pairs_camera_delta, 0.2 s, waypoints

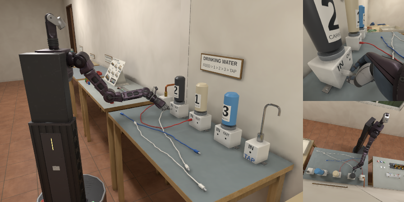R 121 51 1653, 64 56 53, 46 28 -84, 8, tips 12 24 105, 13 55 105, 6 36 61, -8 34 52, -18 33 47. Base. Camera 636, -1 -95 -32

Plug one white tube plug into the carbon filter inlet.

position x=-22 y=-14 z=-18 rotation rx=+0.0 ry=-0.1 rz=-0.1 grip=+7 thumb thumb_x=+0 thumb_y=-3 thumb_z=+0 index index_x=-1 index_y=+6 index_z=-1 middle middle_x=+0 middle_y=+0 middle_z=+1 ring ring_x=+0 ring_y=+0 ring_z=+1 little little_x=+0 little_y=+0 little_z=+2 | base forward=+0 left=+0 turn_left=+0.0
